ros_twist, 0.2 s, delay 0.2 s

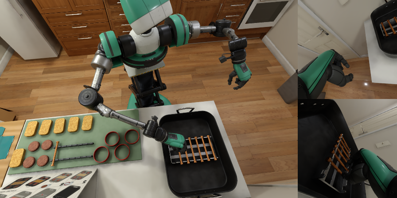R 643 -48 72, 50 7 -86, 24 95 22, 7, tips 15 31 125, 16 62 126, 7 44 74, -10 40 66, -21 39 59. L 467 350 202, 0 0 -100, -98 -18 0, 10, tips 15 -29 124, 15 -64 125, 7 -44 74, -10 -40 66, -21 -39 59. Base. Camera 731 -235 846, -48 17 -86, 37 93 -2

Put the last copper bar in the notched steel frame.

right_twist: {linear: {x: -0.061, y: -0.161, z: 0.105}, angular: {x: -0.06, y: 0.03, z: 0.00}}
right_gripper: {position: 0.006}
right_thumb: {thumb_x: 0.000, thumb_y: 0.000, thumb_z: 0.000}
right_index: {index_x: 0.000, index_y: 0.000, index_z: 0.000}
right_middle: {middle_x: 0.000, middle_y: 0.000, middle_z: 0.000}
right_ring: {ring_x: 0.000, ring_y: 0.000, ring_z: 0.000}
right_little: {little_x: 0.000, little_y: 0.000, little_z: 0.000}
left_twist: {linear: {x: 0.000, y: 0.000, z: 0.000}, angular: {x: 0.00, y: 0.00, z: 0.00}}
left_gripper: {position: 0.010}
left_thumb: {thumb_x: 0.000, thumb_y: 0.000, thumb_z: 0.000}
left_index: {index_x: 0.000, index_y: 0.000, index_z: 0.000}
left_middle: {middle_x: 0.000, middle_y: 0.000, middle_z: 0.000}
left_ring: {ring_x: 0.000, ring_y: 0.000, ring_z: 0.000}
left_little: {little_x: 0.000, little_y: 0.000, little_z: 0.000}
cmd_vel: {linear: {x: 0.000, y: 0.000}, angular: {z: 0.00}}
